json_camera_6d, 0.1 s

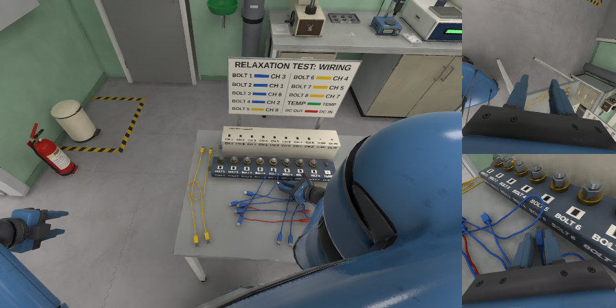R 236 143 1009, -61 -12 78, 68 -58 45, 23. L -496 198 646, 6 13 99, 12 -99 12, 40. Base. Head -31 52. Camera 1756, 0 -61 -79
{"right": {"position": [0.236, 0.143, 1.009], "rotation": [-0.398, -0.808, -0.434, 0.683, -0.577, 0.447], "gripper": 0.023}, "left": {"position": [-0.496, 0.198, 0.646], "rotation": [-0.991, -0.113, 0.078, 0.122, -0.985, 0.121], "gripper": 0.040}, "base": [0.000, 0.000, 0.000], "head": [-0.539, 0.912]}

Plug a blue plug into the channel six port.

{"right": {"position": [0.235, 0.143, 1.011], "rotation": [-0.399, -0.808, -0.434, 0.684, -0.577, 0.445], "gripper": 0.023}, "left": {"position": [-0.497, 0.198, 0.646], "rotation": [-0.991, -0.113, 0.078, 0.122, -0.985, 0.120], "gripper": 0.040}, "base": [0.000, 0.000, 0.000], "head": [-0.538, 0.912]}
